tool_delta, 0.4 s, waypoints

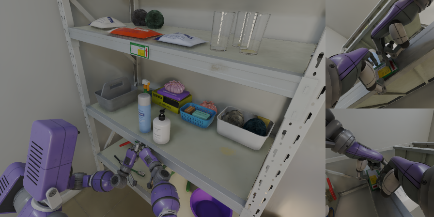R -74 737 751, -1 41 91, -71 -64 28, 0, tips 21 44 80, 18 47 124, 6 44 75, -10 40 66. L -100 741 787, 52 0 85, -1 100 1, 28, tips 15 -17 107, 16 -76 107, 6 -45 63, -10 -44 56. Camera 1661, 1 51 86, 100 -3 0

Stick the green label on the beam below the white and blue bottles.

R497498503500500500500t500500500i499503501m500500500r500500500 L501500499500500500492t500495499i501506498m500500500r500500500
